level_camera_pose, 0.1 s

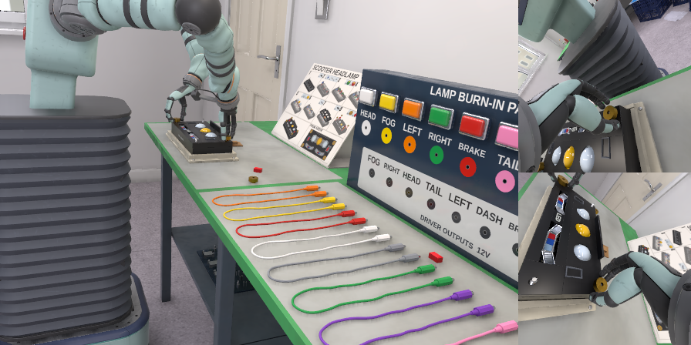R -73 314 1273, -1 100 -1, 23 1 97, 33, tips 13 17 105, 18 63 105, 4 62 105. L -254 314 1470, 0 100 -4, 65 3 76, 33, tips 13 -17 105, 18 -62 105, 4 -62 105. Base. Camera 381, 2 31 95, 100 -7 0
R482579568499600499523501597033t500500500i500500500m500500500 L436578617500600496565503576033t500500500i500500500m500500500 B500500500

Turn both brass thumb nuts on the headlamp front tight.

R482578568499600499506501600033 L436578617501600496532503595033i500499500
